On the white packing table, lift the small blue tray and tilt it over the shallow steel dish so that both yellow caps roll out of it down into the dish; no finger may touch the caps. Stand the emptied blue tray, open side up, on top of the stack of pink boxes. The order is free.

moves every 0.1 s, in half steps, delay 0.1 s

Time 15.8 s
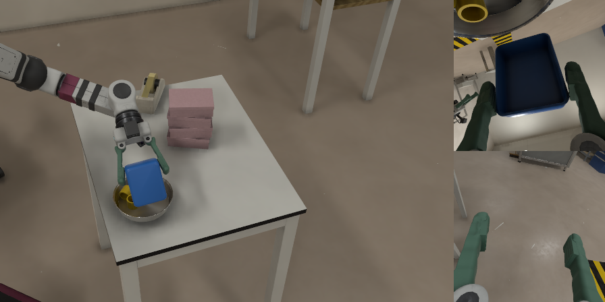C543 R403735343593537503503498400100e297713365 L465734473531546417595488528090e390704532

L503452511530514487500
L505456516531514486500
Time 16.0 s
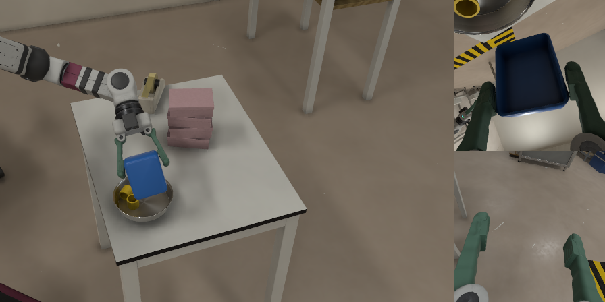C543 R403735343593537503503498400100e297713365 L466727475529556422596478520090e394697538

L509460521529514485500
L510464527528514486500
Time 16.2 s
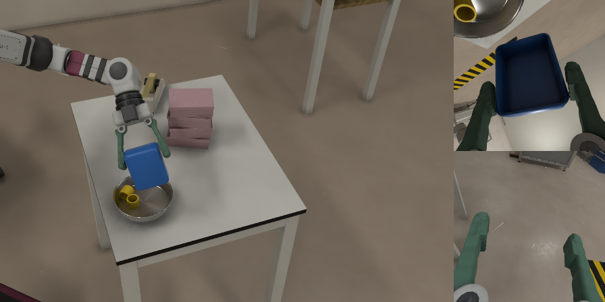C543 R403735343593537503503498400100e297713365 L467723477529563428595470512090e397692541

L510466531531514486500
L512468536531512486500
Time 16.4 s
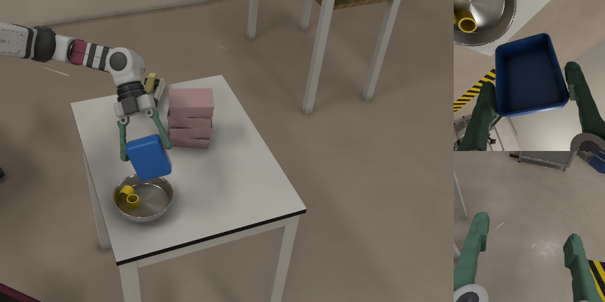C543 R403735343593537503503498400100e297713365 L467720480528568432594466505090e398689542

L513468542530512487500
L514468545531514486500
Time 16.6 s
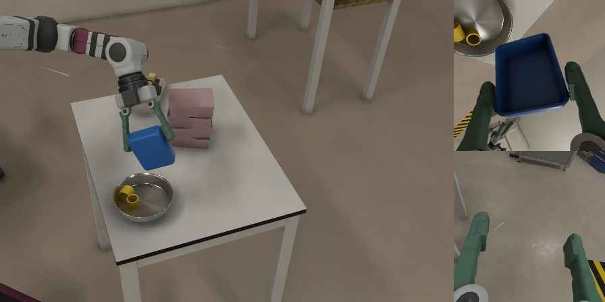C543 R403735343593537503503498400100e297713365 L469715485529576442591460494090e401681545

L516470546531514486500
L516474548531512486500
